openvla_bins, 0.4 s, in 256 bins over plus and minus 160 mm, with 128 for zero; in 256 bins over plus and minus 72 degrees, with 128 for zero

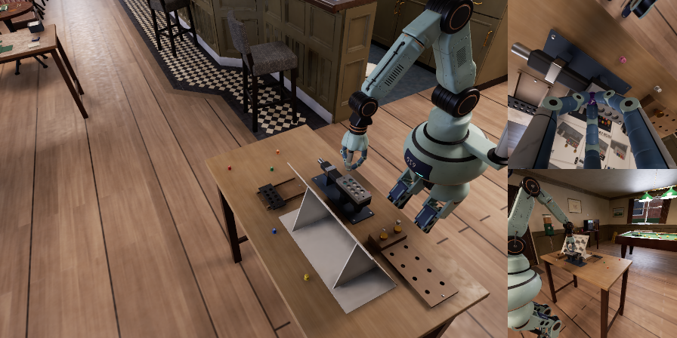R 361 -12 1244, 1 80 59, 51 51 -69, 8, tips 0 -13 146, 10 6 147, -10 6 146. Base. Camera 1003, -8 -74 -67

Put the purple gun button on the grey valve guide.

121 160 102 125 127 129 0 128 128 128 128 128 128 128 128 128 128 128 128
